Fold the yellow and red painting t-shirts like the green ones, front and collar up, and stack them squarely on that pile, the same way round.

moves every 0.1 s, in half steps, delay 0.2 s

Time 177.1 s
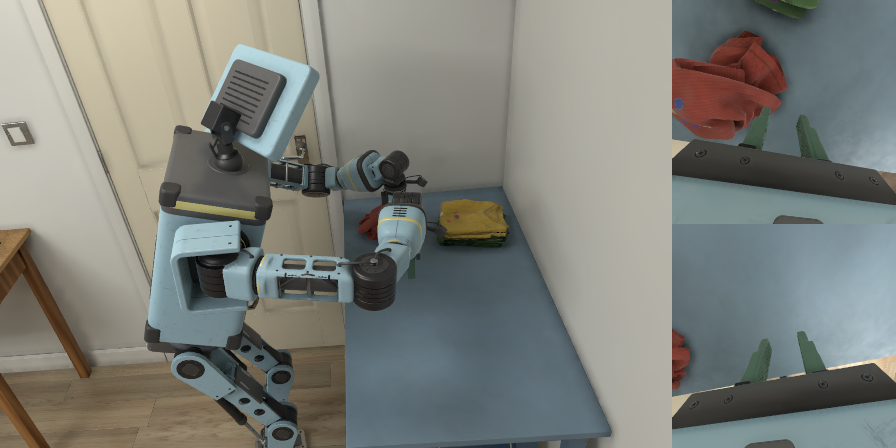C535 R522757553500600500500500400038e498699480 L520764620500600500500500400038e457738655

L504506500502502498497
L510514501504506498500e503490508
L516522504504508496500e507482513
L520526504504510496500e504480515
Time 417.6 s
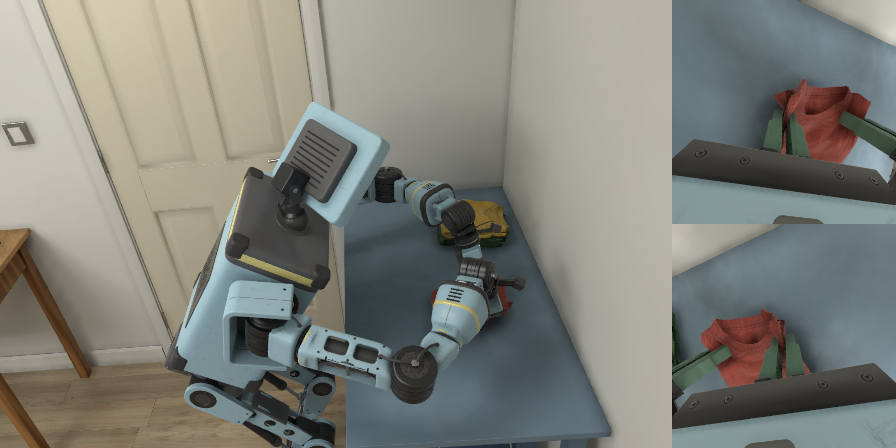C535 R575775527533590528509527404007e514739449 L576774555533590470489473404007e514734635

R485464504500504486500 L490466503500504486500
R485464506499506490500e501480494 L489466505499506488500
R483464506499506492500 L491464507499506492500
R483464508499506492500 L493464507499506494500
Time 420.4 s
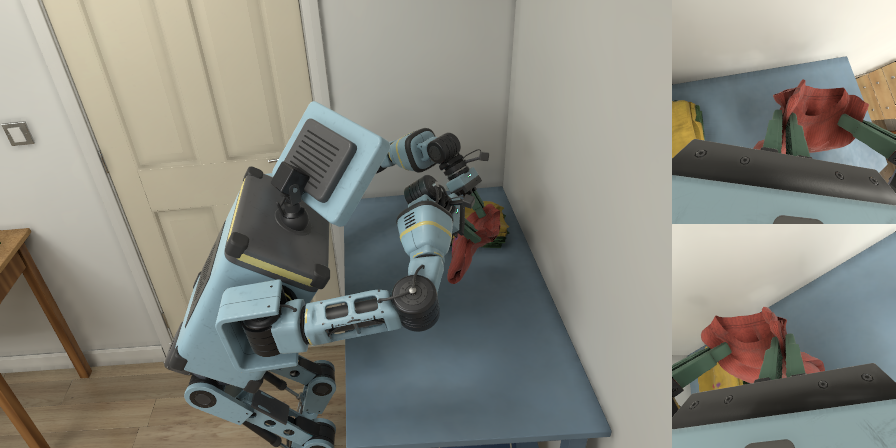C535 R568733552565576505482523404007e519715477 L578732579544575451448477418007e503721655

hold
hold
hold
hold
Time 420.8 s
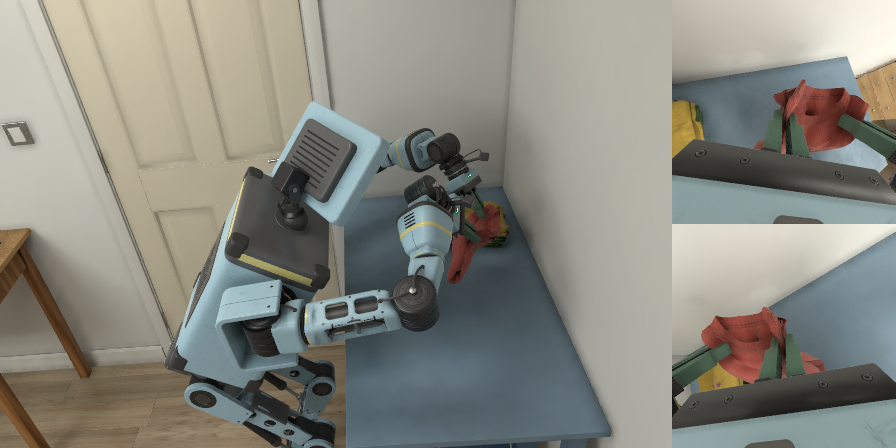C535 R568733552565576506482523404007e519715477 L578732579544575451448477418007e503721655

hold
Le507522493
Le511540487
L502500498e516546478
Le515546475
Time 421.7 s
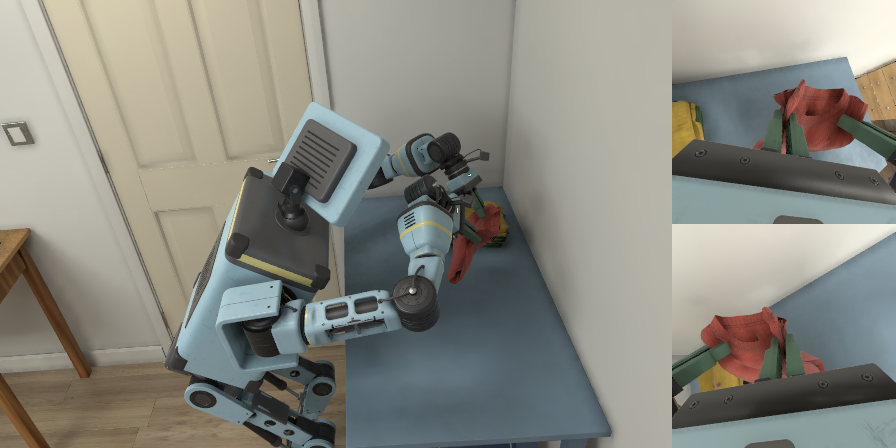C535 R568733552565576506482523404007e519715477 L578732579544575451448477418007e507733649

Le515542457
Le513540455
Le511538453
L502500500e512536449
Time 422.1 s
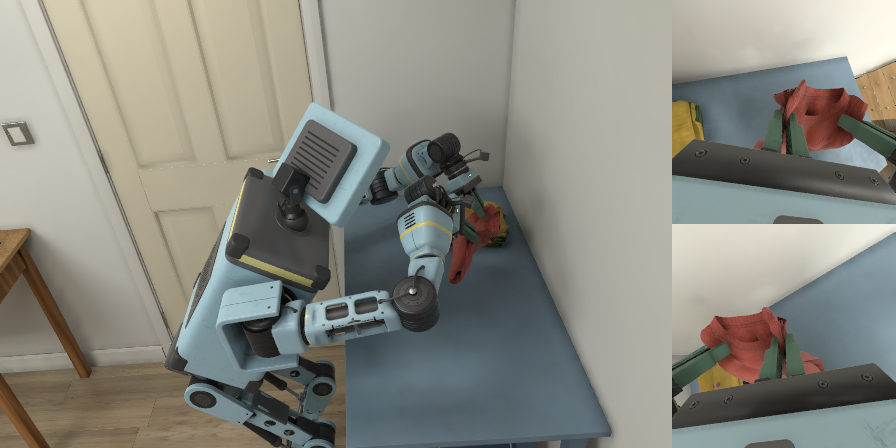C535 R568733552565576506482523404007e519715477 L578732579544576451448477418007e510743641

Le510532447
Le508528449
hold
hold
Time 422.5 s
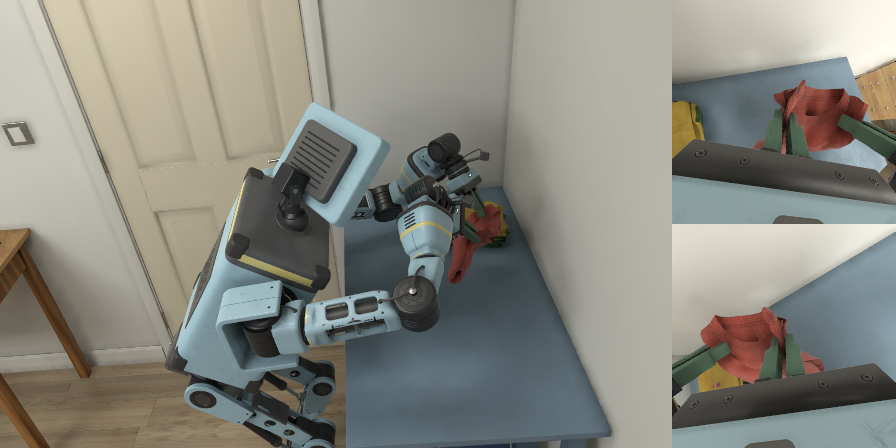C535 R568733552565576506482523404007e519715477 L578732579544575451448477418007e512753627

hold
hold
hold
hold
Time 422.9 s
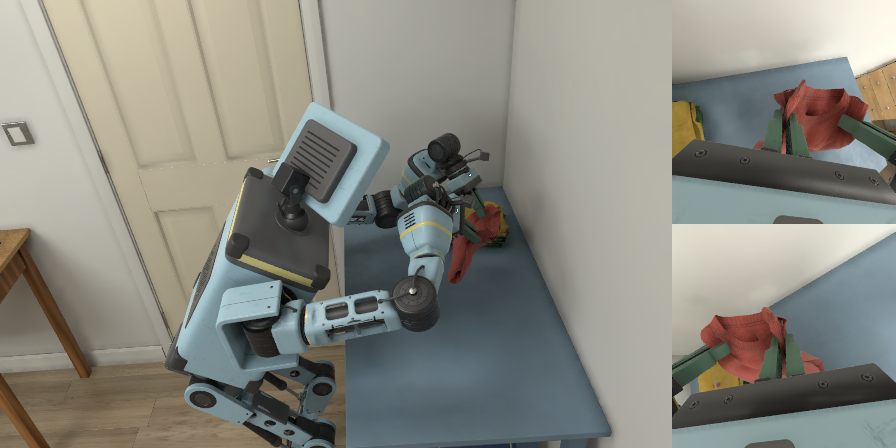C535 R568733552565576506482523404007e519715477 L578732579544576451448477418007e512753626

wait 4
B501501501
B503505507
B507512518
B512519530
B517526539
L502502504 B519530544
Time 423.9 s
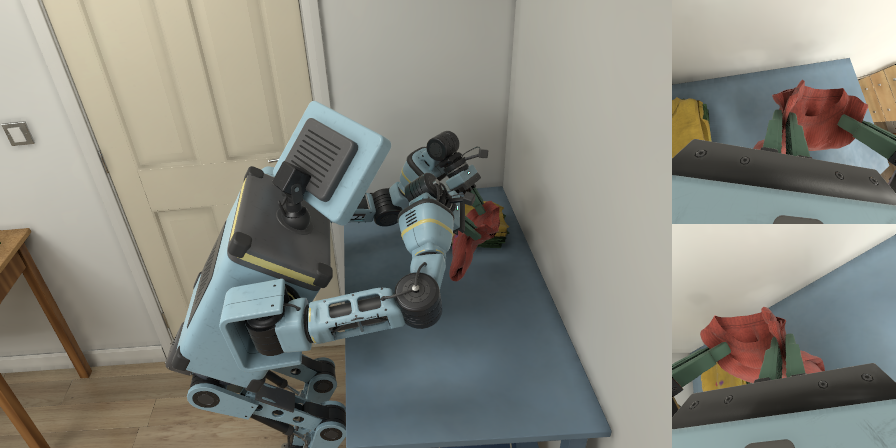C535 R568733558565575507484523404007e522715482 L578732584545576453450477416007e512753631

B520532547
B519531546
B517528542
B514524535
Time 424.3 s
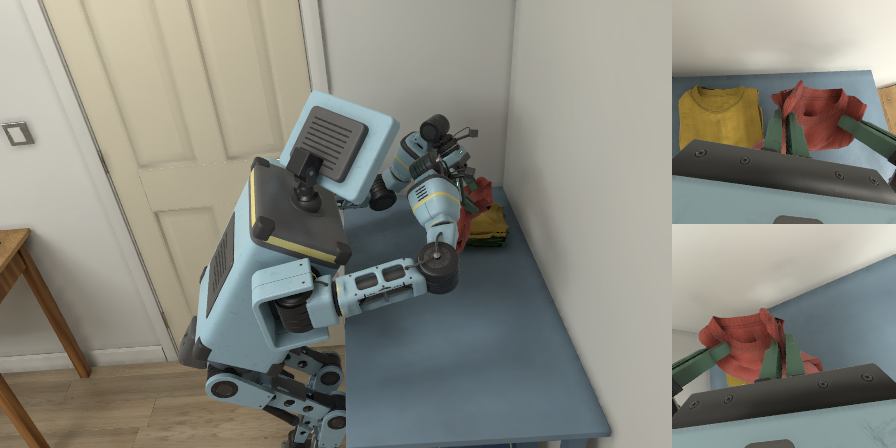C535 R573733591563576516497523403007e537715509 L579732619551576459462477410007e507753656

B511517526
B506509515
hold
hold
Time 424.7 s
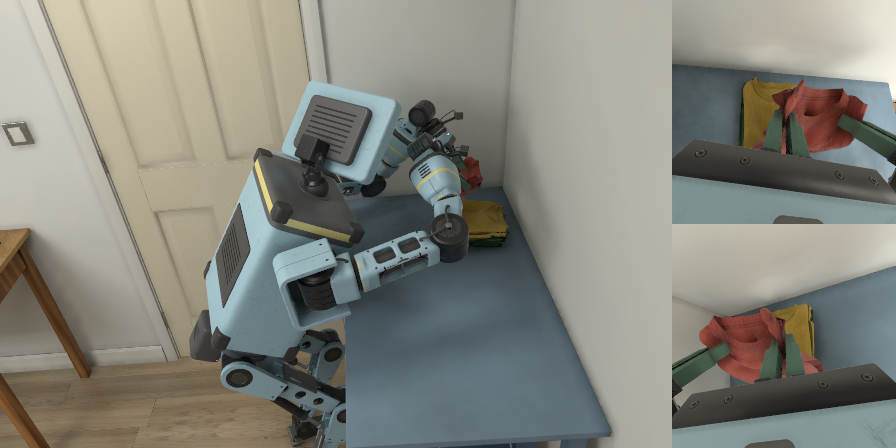C535 R573733619561576522507522403007e546715533 L576732648555575464472477407007e500753676

hold
hold
hold
hold
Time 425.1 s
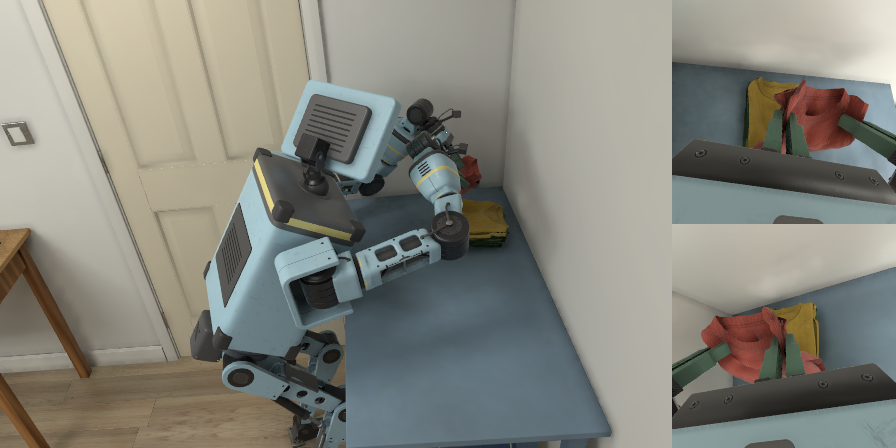C535 R572733620561576523508523403007e546715535 L575732648555576465473477407007e499753677

hold
hold
R496500504500502500500 L500500504500502500500
R491502509500506500500 L501502508500506500500e492494515
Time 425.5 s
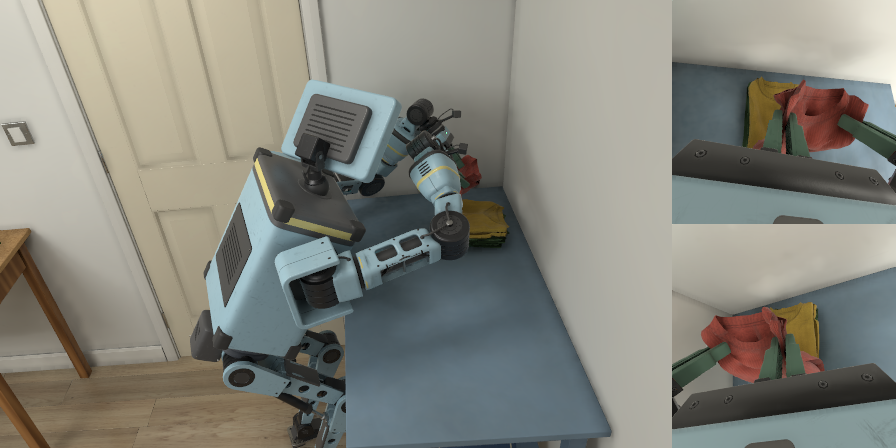C535 R572733620561576523508523403007e547715535 L575732649555576465473477407007e499753677

R491504513500510500500 L501504510500510500500e490492521
R491508511500512498500 L501508510500512500500e490494519
R495514506500508500500 L501512506e488498517
R500518500 L502518500e489502513
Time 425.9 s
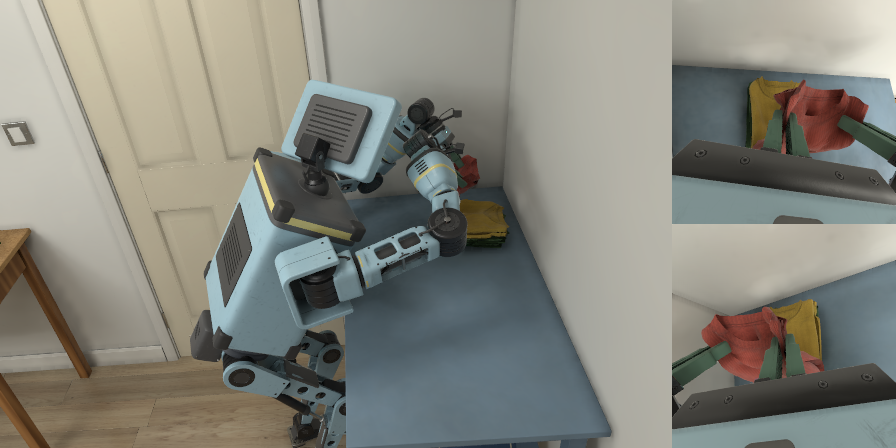C535 R571734622563576520503523403007e546715538 L575733651553576462468477408007e498752680

R504522498502500502500 L504522498500502502500e491502511
R506524499 L506524499e493504507
R508522499500500502500 L508520501500500502500e496504504
R510516499500500504500 L508518499502498502500
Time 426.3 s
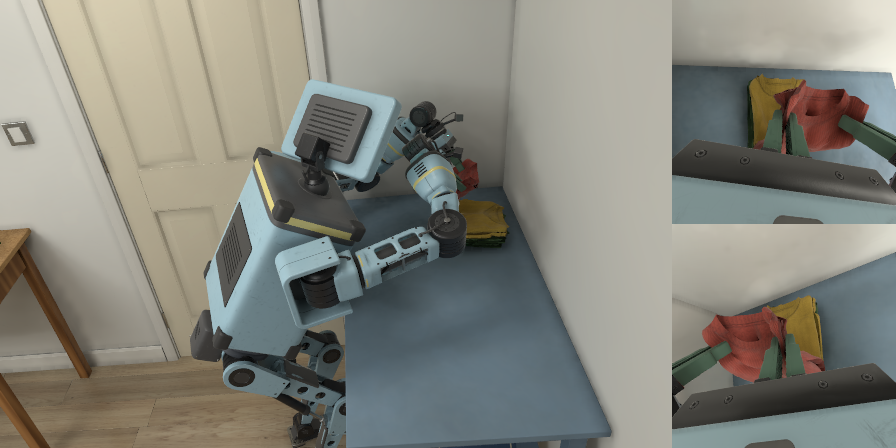C535 R571738623562576519500524403007e546716539 L576737651552576461465477409007e496752683

R514512498 L512514497502498502500
R518512498502498502500 L516512498500500504500
R520510498502498502500 L520510498
R521508496500500502500 L521508496502498502500
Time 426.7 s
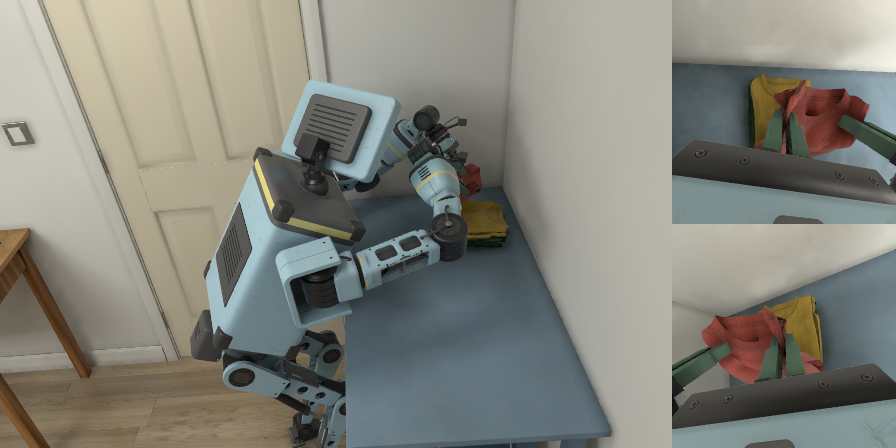C535 R574741622561577519500524403007e546719538 L578741651551577462466477409007e496752682

R518504498500500502500 L516504498
R514502498 L512502499
L508500499
R502500500
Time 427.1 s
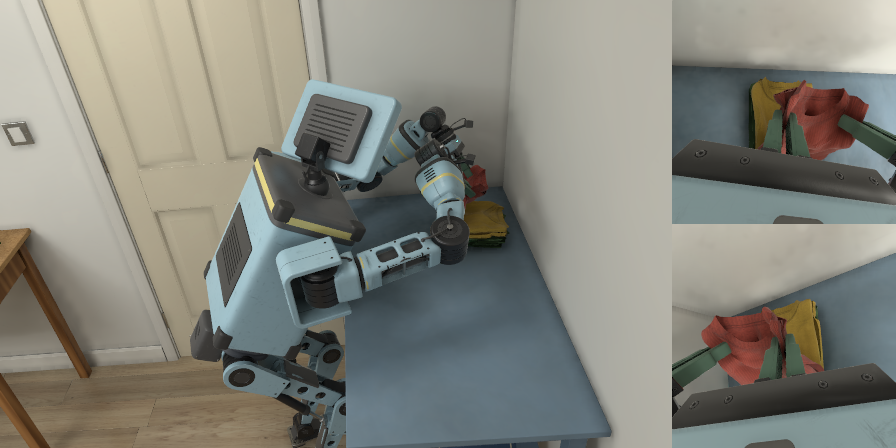C535 R578743622559578519500524403007e546720537 L582742650550578462467477408007e498751680

hold
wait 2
R504504498500500502500 L504504500500500502500
R510508497 L510508499
R516512498502498504500 L516514498500500504500
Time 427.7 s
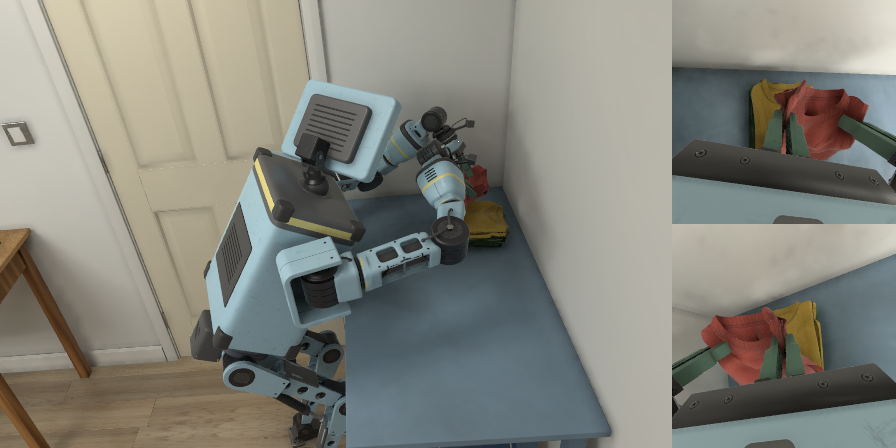C535 R578743622559578519500524403007e547720537 L583742650550578462467477408007e498750680

R520516498502498504500 L519518496500500504500
R523520496502498504500 L521520496502498504500
R523522496502498504500 L520520498501498506500
R521522496499498506500 L521522496
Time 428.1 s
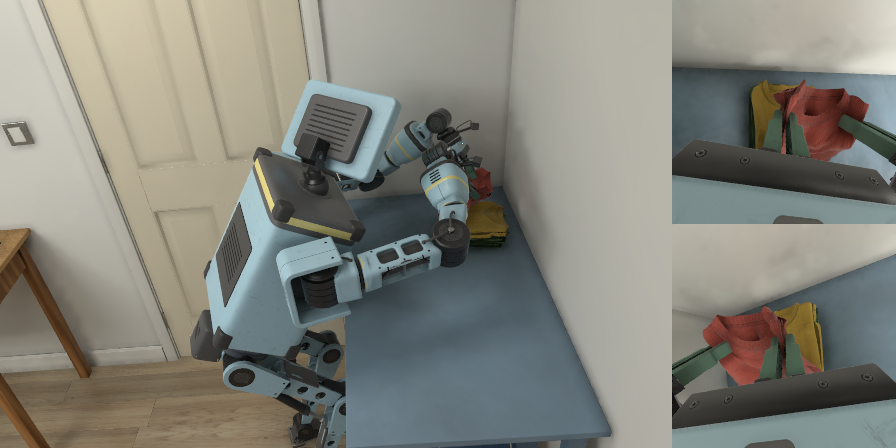C535 R582745621557580520500525403007e547722536 L586745649547579462468475409007e500749678

R519522496499498506500 L519524496502498504500
R516524498502498504500 L516524498501498506500
R519526496502498504500 L514524498501498506500
R517526496501498506500 L514526498501498506500
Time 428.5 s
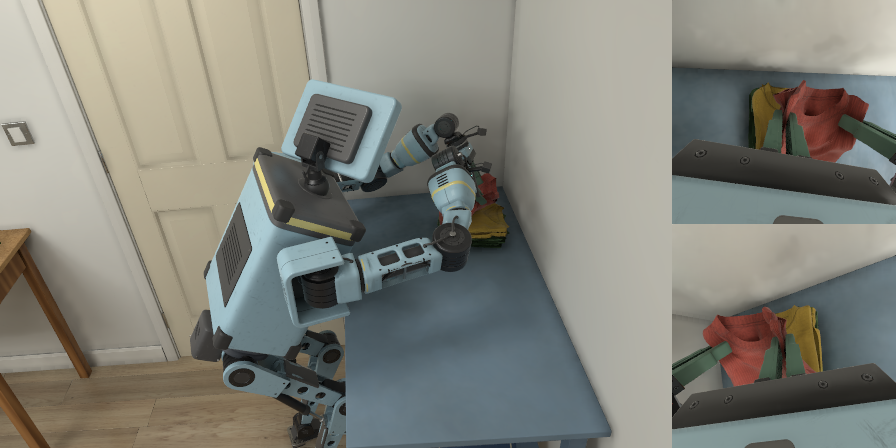C535 R586750621553582521501525403007e547725535 L591750649545582463470475408007e502748675

R514526498501498506500e502506498 L512526497499498506500
R514526498502498504500 L510526497500498504500
R512524497500498504500 L508526499502498504500
R508520497500500504500 L506520499502498504500
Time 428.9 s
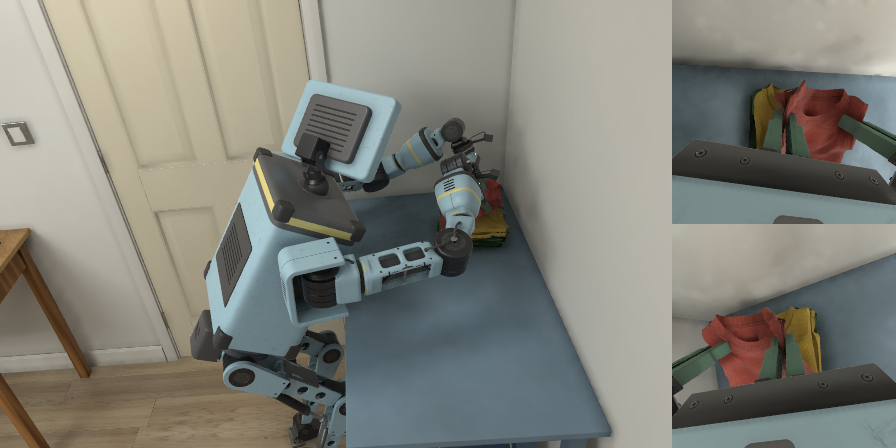C535 R590756620549584523501526403007e548728534 L594756648541584464472474407007e504747672

R504514498502500504500 L504514498
hold
R500502500 L500502500
hold
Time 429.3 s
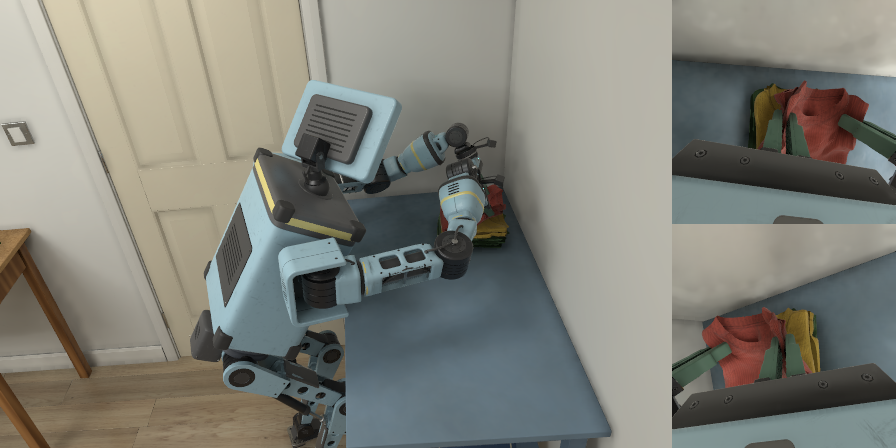C535 R592761620547585524501526403007e548730534 L595760648539585465474474407007e505748671

hold
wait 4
R502504500 L500506500500500502500
R502508500500498502500 L502510500
R504514500 L504514498500498504500
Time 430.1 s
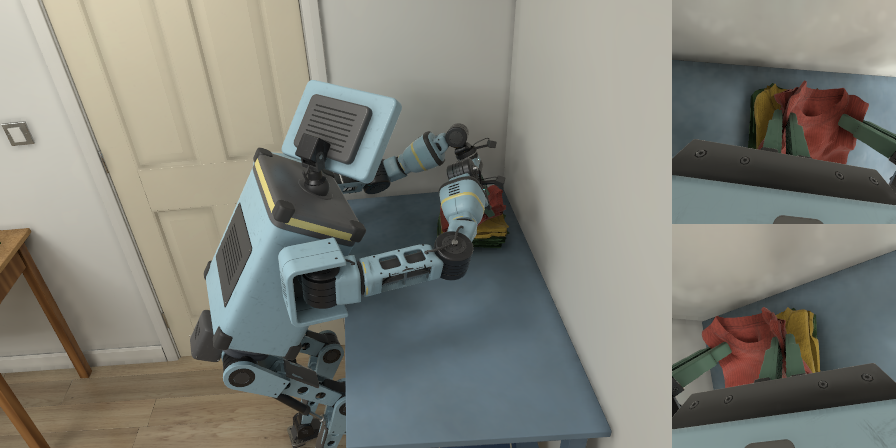C535 R592761620546585524501526404007e548730534 L595760648539585465474474407007e505748671

R504518498500500504500 L504518498502498504500
R504522498500500504500 L502520498502498504500
R504522500502498504500 L502522500501498506500
R504522500502498504500 L504522500
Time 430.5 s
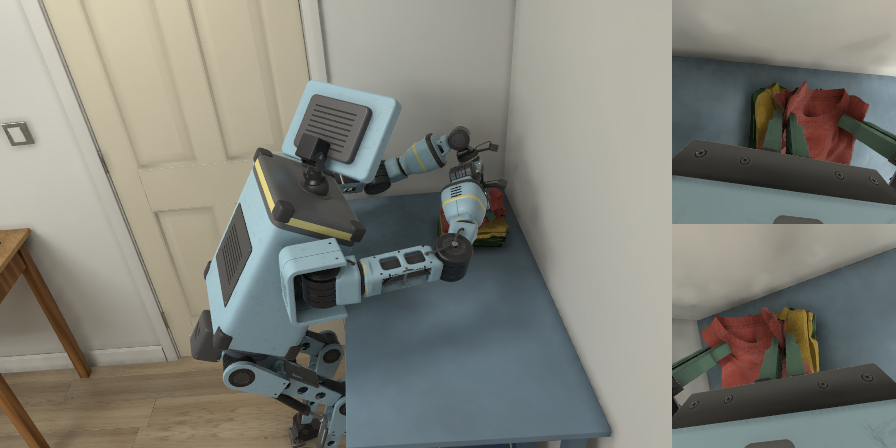C535 R593765619544587524501526403007e547732534 L596764648537586466476474407007e505748670

R504520498502498504500 L504518500500500504500
R504514498 L502516500500498504500
R504510498500500502500 L502510500
L502506500
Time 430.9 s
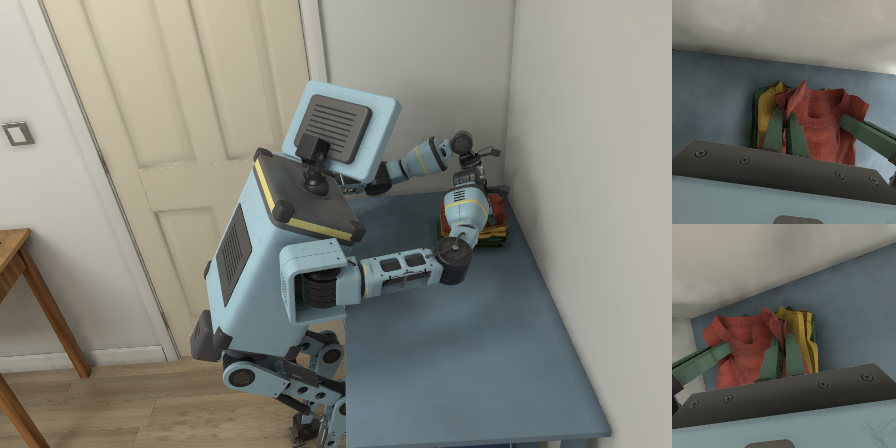C535 R594769619541588525502527404007e547734534 L597768648534588466478473406007e506748668

hold
hold
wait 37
R500498498500500500503 L500498502500500502506
R499496494500500500519 L502494504502500502519
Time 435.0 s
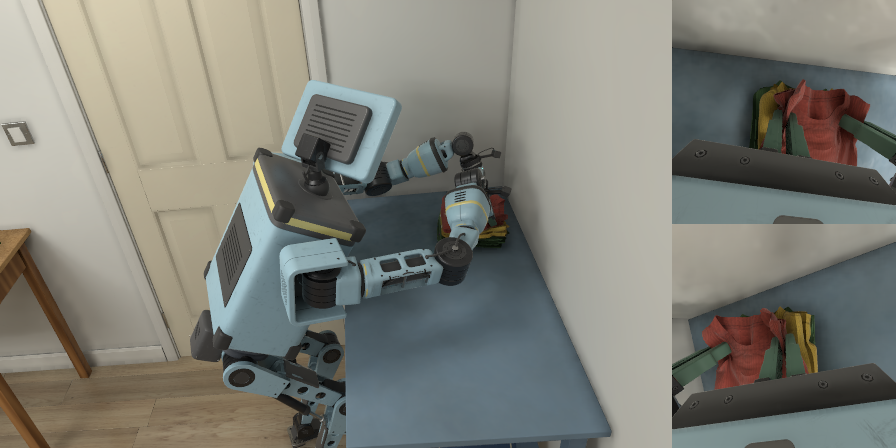C535 R594770619541588525501527404007e547735534 L597769648534588467478473406007e506748668

R499492488 L501492508
R498490486500500502513 L500490514500502498512
R498492484 L502492520
R498496480 L504494523
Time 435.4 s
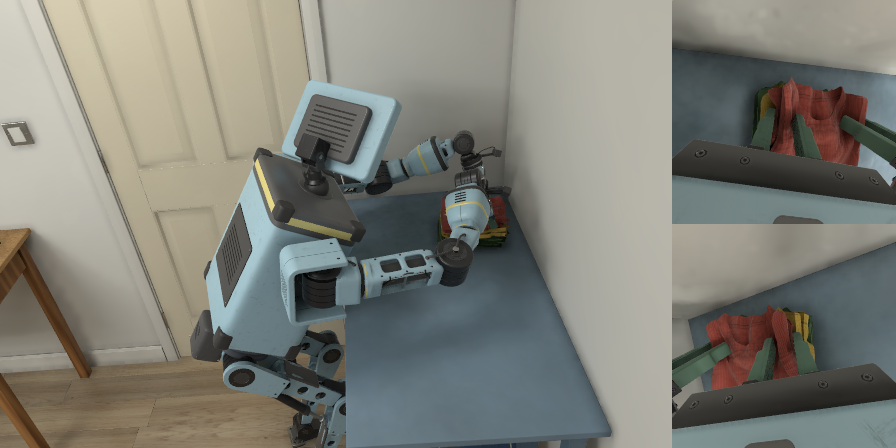C535 R594769617541588525501527404033e548734532 L597768649533588467478473406033e506747668

R498498478500500498500 L504498523
R496500477e505498474 L502498520500500498500
R496500477 L502500522
R496500479500500498500 L502500522
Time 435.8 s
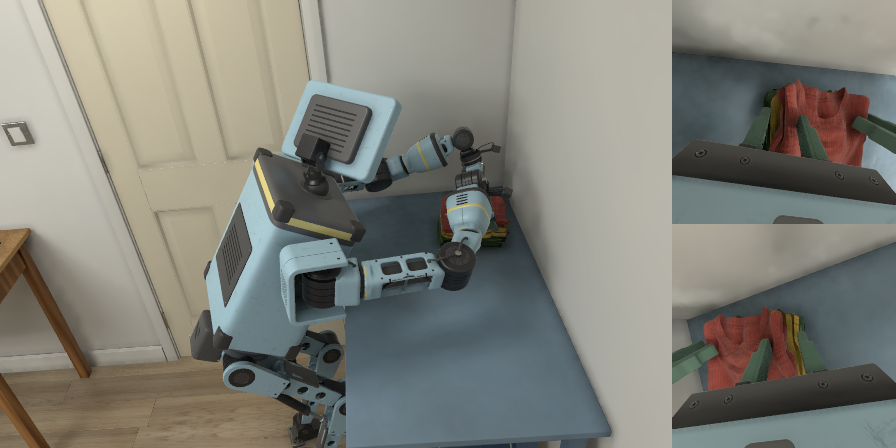C535 R593768614541588525501527404037e548735528 L598767653534588467478473406038e507745669

R496502477 L501500524
R497500474 L501500526
R497500475 L501500524500500498500
R496500479 L502500520
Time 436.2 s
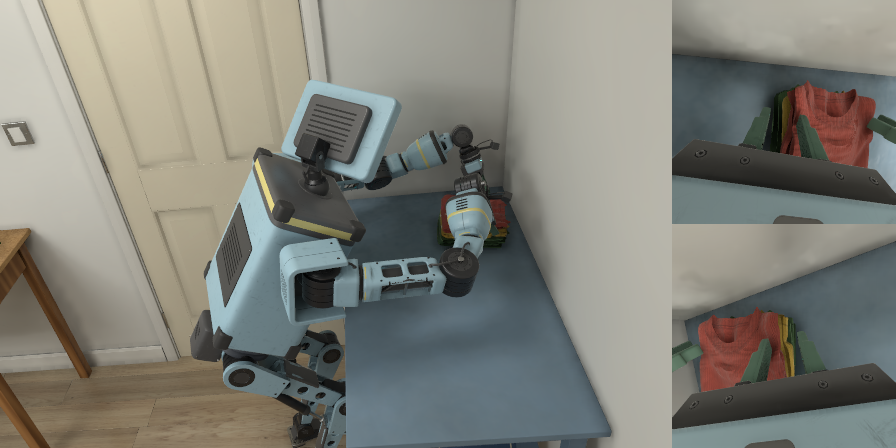C535 R592768608542587525502527404037e549735521 L598767659534588467477473406038e506743670

R495496489 L499498514
R494492495 L497494508
R492486499 L494488503
R490480499498500498500 L492480503500498498500
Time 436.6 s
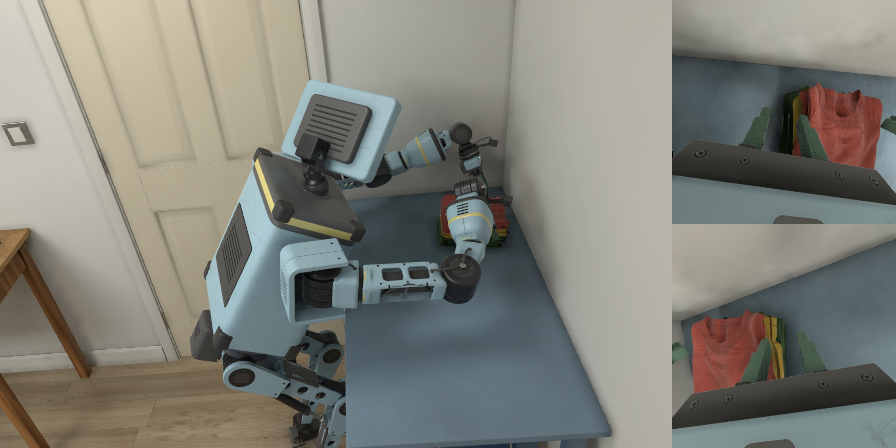C535 R592768604542587525502527404037e549736518 L598767663535588467477473406038e506742671

R490476501 L490476503
R490476501 L488476501
R488478501500500498500 L488476501
R488478501 L488478501500502498500
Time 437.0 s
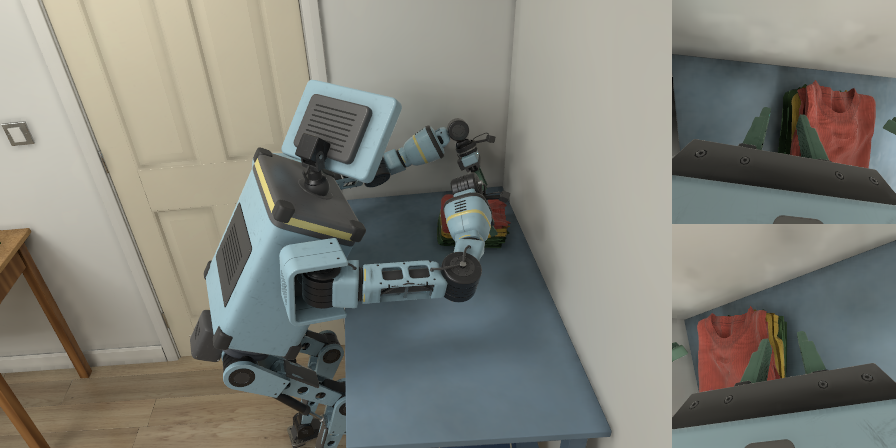C535 R589763604543587525502526404037e550733518 L596762664536587467478474406038e504743674

R490480501500500498500 L488480499498502496500
R490482503500500498500e500486498 L488482499
R490482503500500498500e502484504 L490482499500500498500
R487482505498500498500e500488502 L490480497500500496500
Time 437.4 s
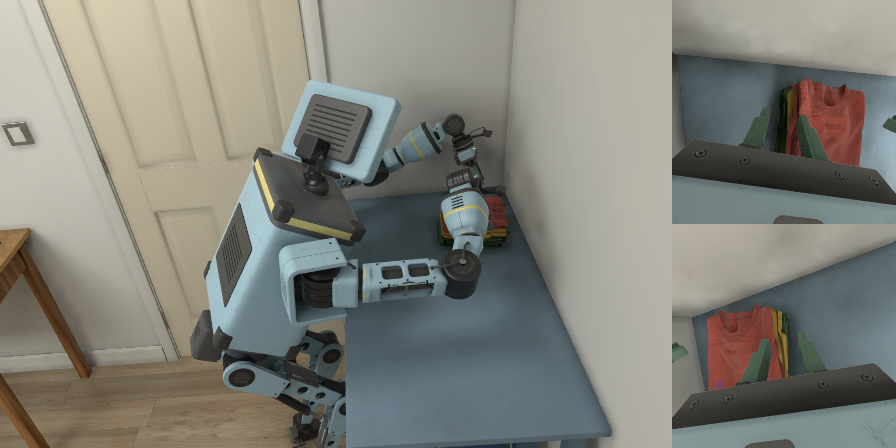C535 R587759604544586525502526404037e550732518 L594758664537587467477474406038e503743676

R487482507498500496500 L488482497
R489480507 L486482499498500498500
R489484505500500498500 L486486497498500498500
R489486505500500498500 L490486495
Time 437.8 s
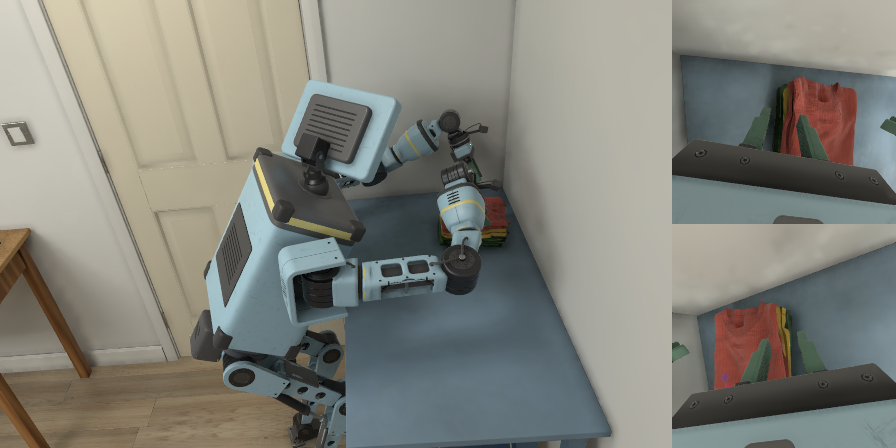C535 R585754605546585524503526403037e550729519 L591754663539586467476474406038e502744677

R491488505 L492488497500500498500
R495490506 L494490497
R498496504 L496496500
hold
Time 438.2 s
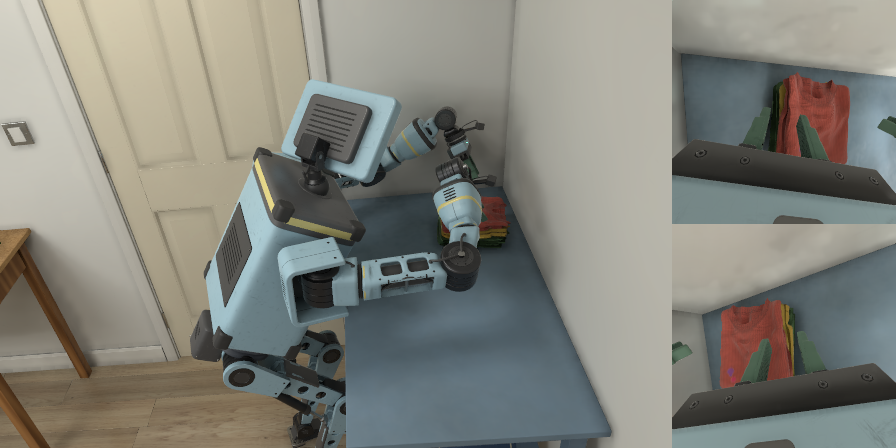C535 R582751606547585524503526403037e550727520 L589750662541585466476474406038e501745679

hold
hold
B496499498
B486497494
R496498498500500498500 B471494489
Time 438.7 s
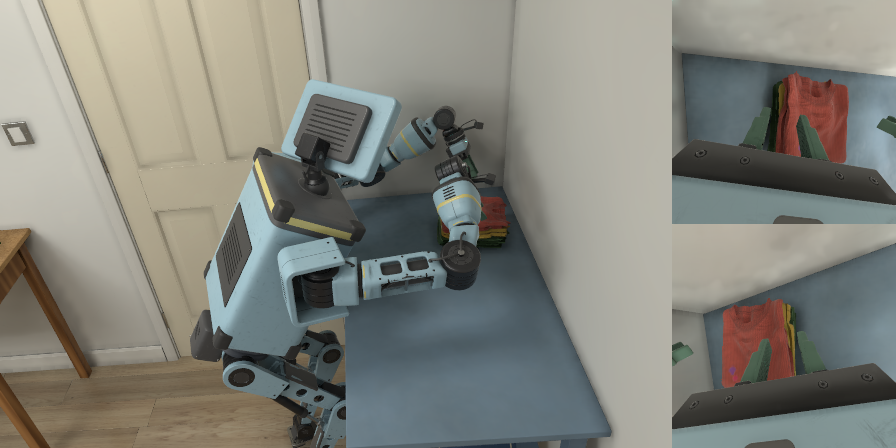C535 R582751607547585524503526403037e550727520 L588750662541585466476474406038e501745679

B458492484
R492494495 B448490480
B444490478
B445490479
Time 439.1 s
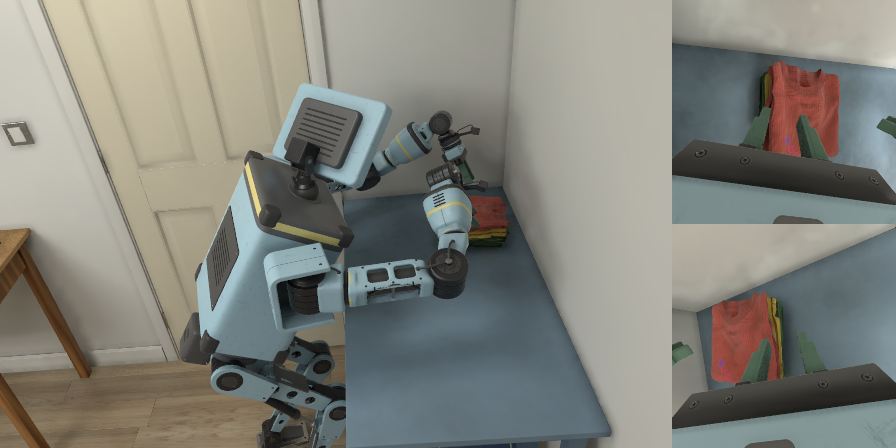C535 R573751597548585523500526403037e538727511 L581750652539585465473474407038e494745672

B450491481
B460492484
B473495489
B489498495
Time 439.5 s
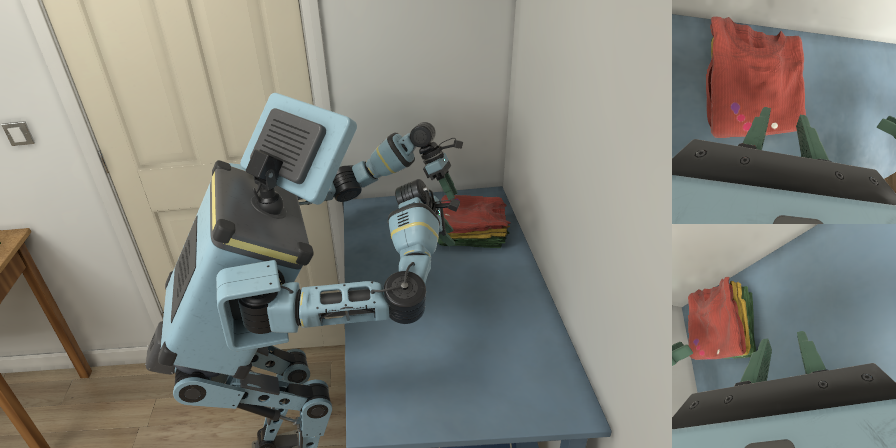C535 R552751577550584520494526404037e512727494 L563750631537585463467475409038e478745657

hold
hold
hold
hold
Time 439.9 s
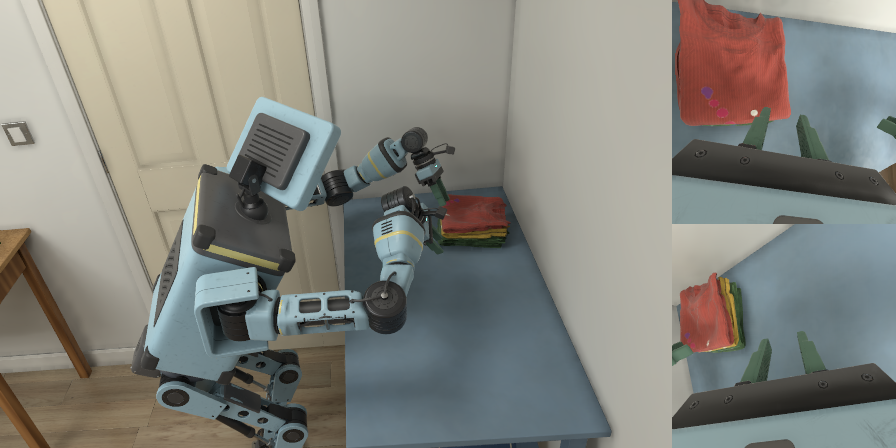C535 R546751571550584519492526404037e504727489 L558750625537585462465475410038e473745652

hold
hold
hold
hold
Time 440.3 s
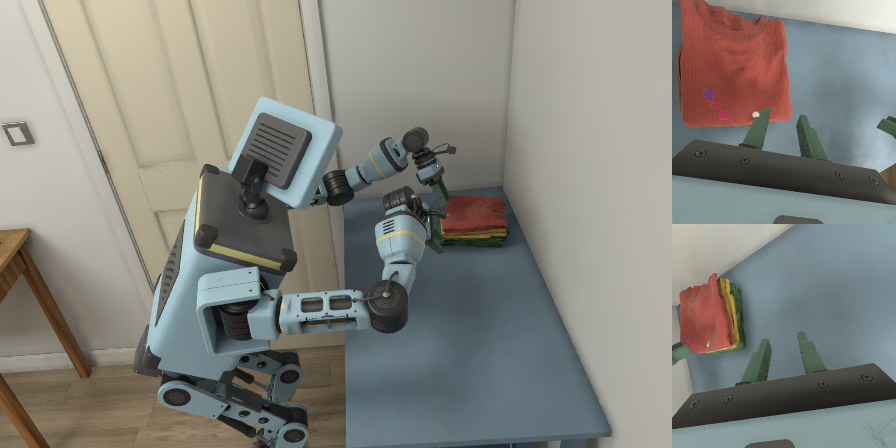C535 R546751571550584519492526404037e504727489 L559750626537585462465474410038e474745653

R494498495500500500507 L490498497500500500507
R487496491500500500521 L480496496500500500520
R479494488 L471494493
R474492483500500500521 L463494488500500500516
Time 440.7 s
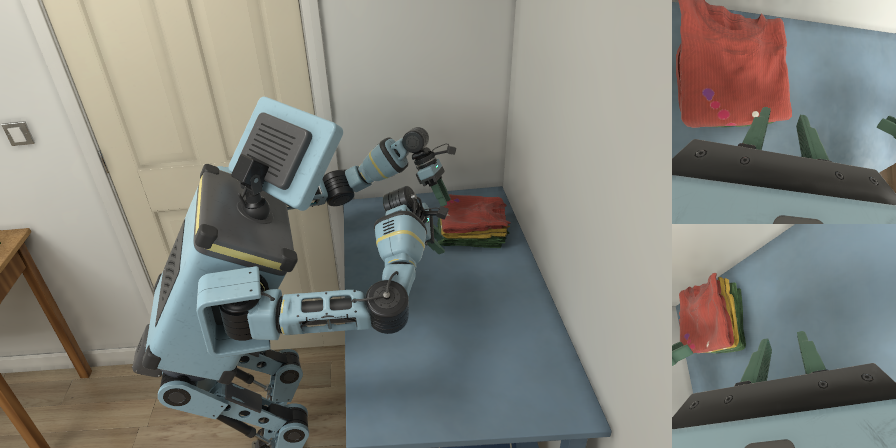C535 R546751571550584518492526404038e504727489 L558750625537585462465474410044e473746653

R472492479 L457492487
R470492479500500500517 L455490489500500500518e481514524
R468490480 L455490487e478504532
R468490480500500500515 L453492487500502502515e478498536
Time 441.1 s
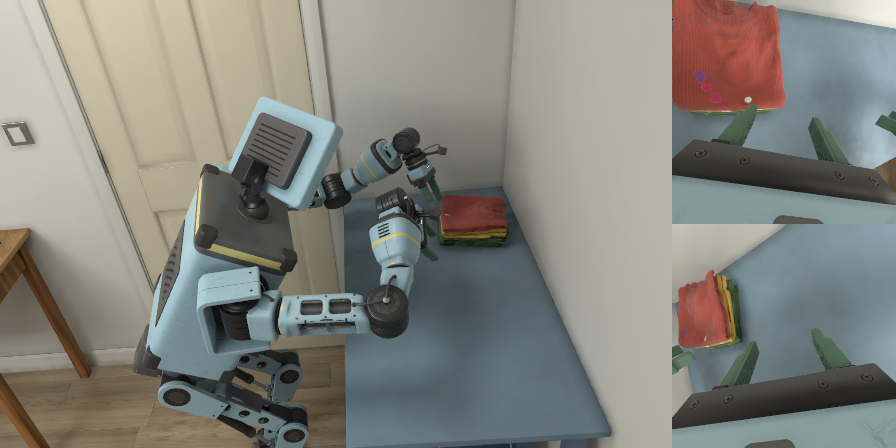C535 R540749567550584519492526404074e504727485 L550748623537585462465475410073e470750656

R470492481 L455492487e478496534
R474494481500500502507 L461492490498500502507e481494530
R479492486 L469494491e483492526
R485496490 L477496493e488492519
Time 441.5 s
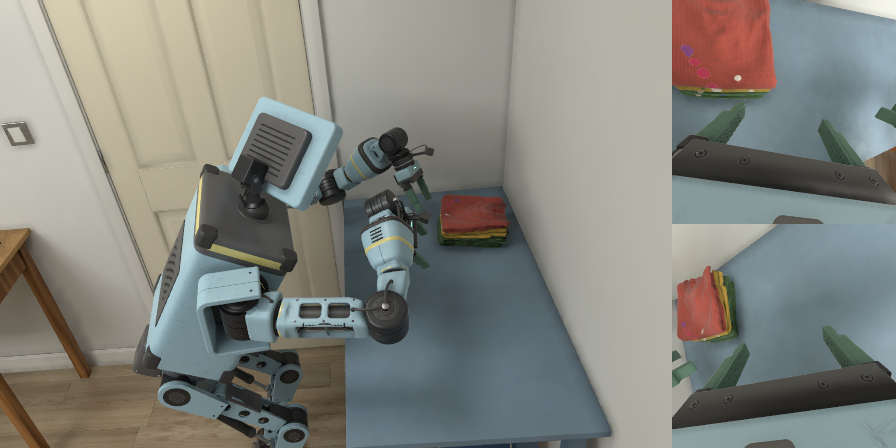C535 R533747563551584519492526404103e503727480 L540746621537585462465475410103e466750663

R492498495
hold
L500502500
hold
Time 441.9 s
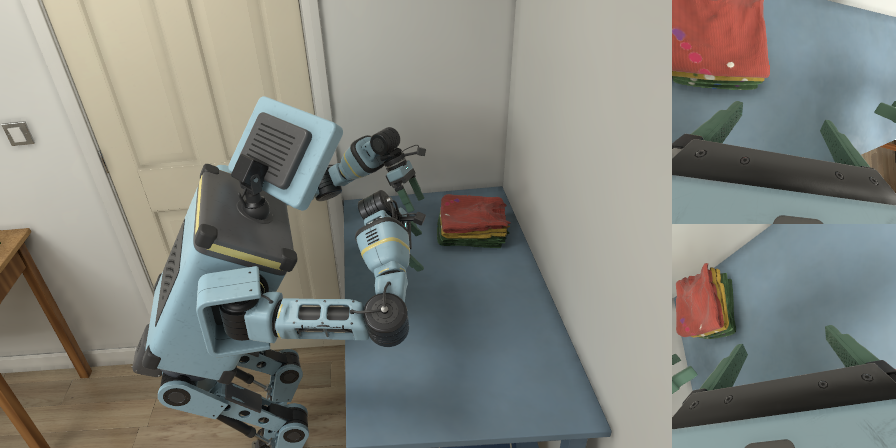C535 R530746560550584519492526404110e503726478 L535745619537585462465474410109e463749667

L500500502502500500496
L507500509504498500500
L514500518506494499491
L521502526508492499500
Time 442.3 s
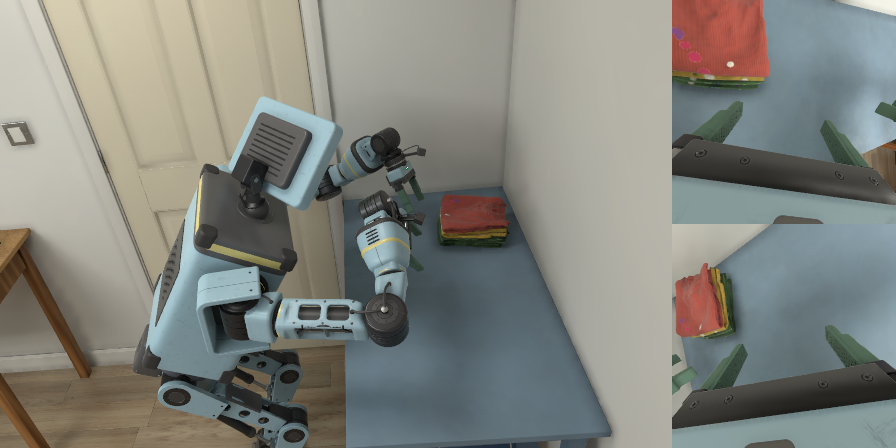C535 R530746560550585519492526404110e503726478 L535745619536585462465474410106e463749667

L526502535512490499490
L530504537514486500500
L532506538514486500489
L534508538514486500500
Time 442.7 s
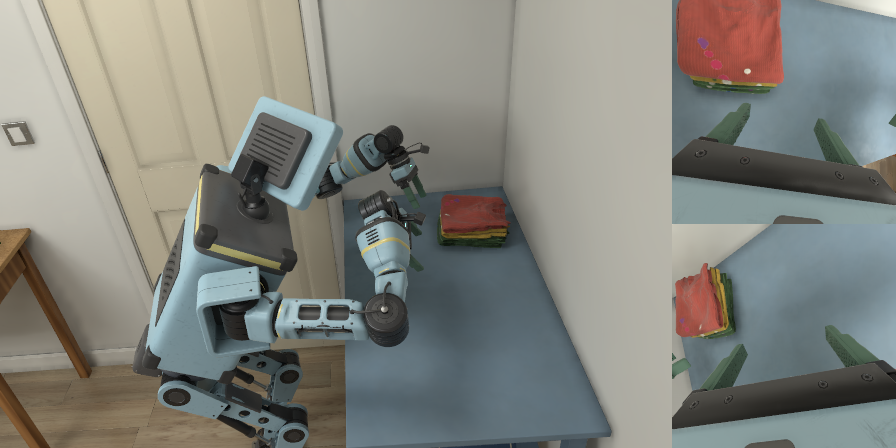C535 R530746560550585519492526404110e503726478 L539746625539587470471480406087e464746667

L534508538514486500490
L532510536514486500500
L533512534514486500491
L533512530512488499500
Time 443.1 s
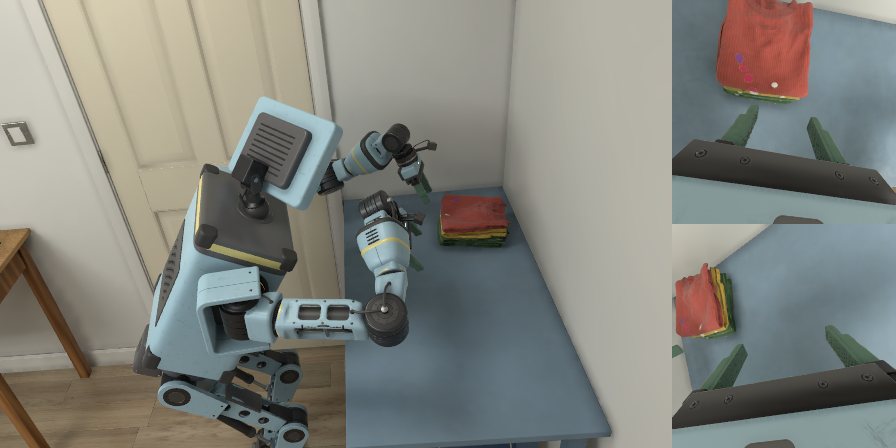C535 R530746560550585519492526404110e503726478 L547747633541590483481491402066e466743666

L533514530510492499493
L533520530
L533526528502498500493
L530528523
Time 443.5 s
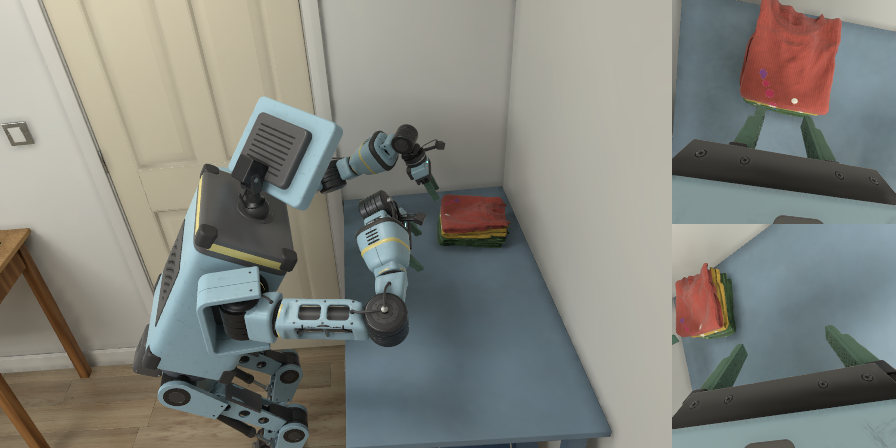C535 R530746560550585519492526404110e503726478 L554750640542591495490500401050e468740664

L528528519500500500497
L522524516
L515518512
L508508505
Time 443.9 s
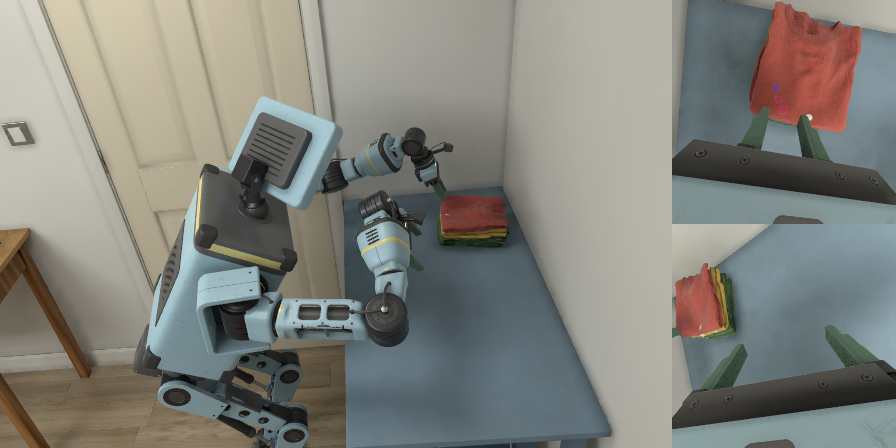C535 R530746560550585519492526404110e503726478 L561756646542591496490500400040e470740661

hold
hold
L500500500
hold
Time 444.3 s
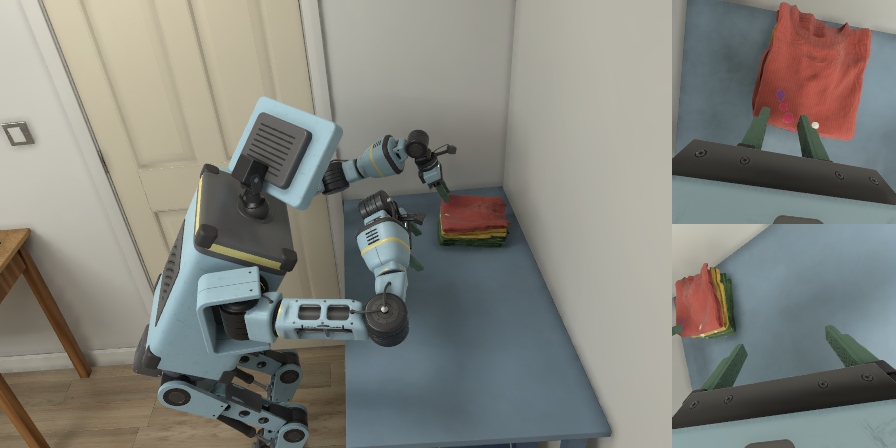C535 R530746560550585519492526404110e503726478 L563758647542591496490500400040e470740661

L500506500
L500510500
L500510500
L500510500
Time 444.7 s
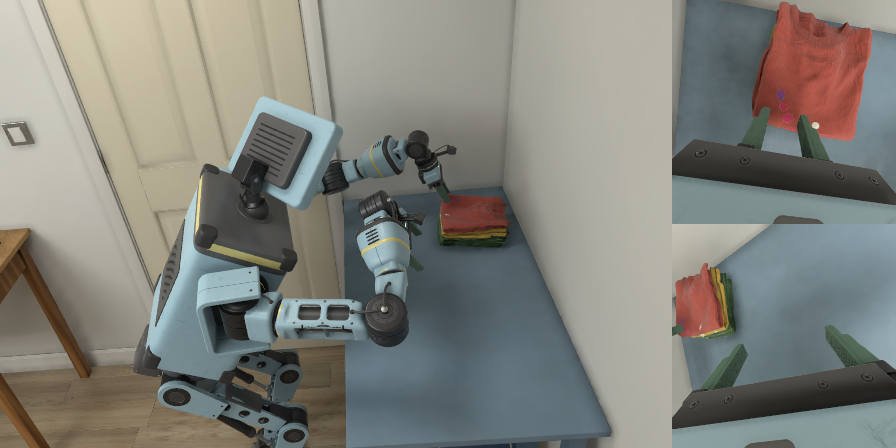C535 R530746560550585519492526404110e503726478 L563759647542591496490500400040e470740661

L500512500
L500512500500498500500
L498512500
L498512500
